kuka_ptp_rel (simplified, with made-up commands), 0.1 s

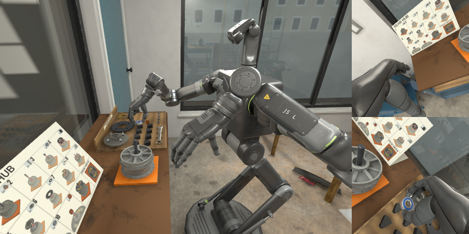R joints 58 33 -40 114 43 -101 41, 490 -149 171, 0 -1 -100, 99 16 0, 27, tips 15 25 124, 24 68 125, 6 67 125, -10 42 56, -22 41 51. L joints 84 86 -47 125 87 -90 38, 358 364 301, 0 0 -100, -100 0 0, 96, tips 15 12 123, 21 -106 124, 4 -106 125, -13 -107 122, -28 -104 102. Torso joints 316. Base. Camera 511 765 617, -21 -88 -43, -97 23 0

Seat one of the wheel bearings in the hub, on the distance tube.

R: PTP_REL {A1 2.18, A2 -4.08, A3 -1.76, A4 -2.50, A5 -1.44, A6 -1.19, A7 1.35}
R: GRIP(12.7)
